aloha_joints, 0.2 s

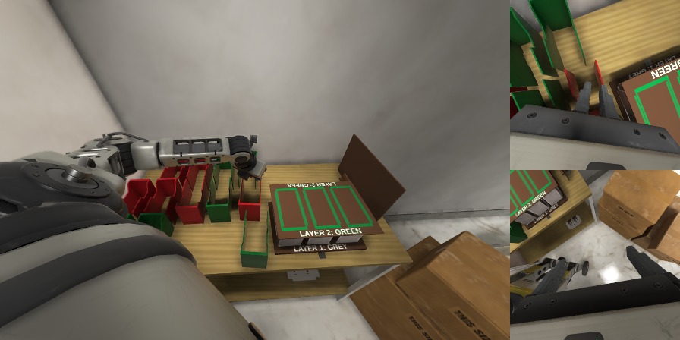R joints 113 114 -84 141 -78 91 -172, 266 -362 405, 37 14 -92, 36 -93 0, 110. L joints 34 64 -52 108 43 -68 49, 468 339 172, 43 9 -90, 11 -99 -5, 17. Torso joints 479. Base. Head 38 43. Camera 105 51 637, 58 45 -68, 62 -79 0
[0.601, 1.110, -0.907, 1.890, 0.758, -1.186, 0.862, 0.15, 1.973, 1.993, -1.468, 2.453, -1.354, 1.594, -3.010, 1.00, 0.479, 0.000, 0.000, 0.000, 0.664, 0.751]

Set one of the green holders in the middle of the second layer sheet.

[0.674, 1.093, -0.839, 1.619, 1.041, -1.286, 0.796, 0.15, 1.973, 1.992, -1.467, 2.452, -1.354, 1.594, -3.009, 1.00, 0.479, 0.000, 0.000, 0.000, 0.664, 0.751]
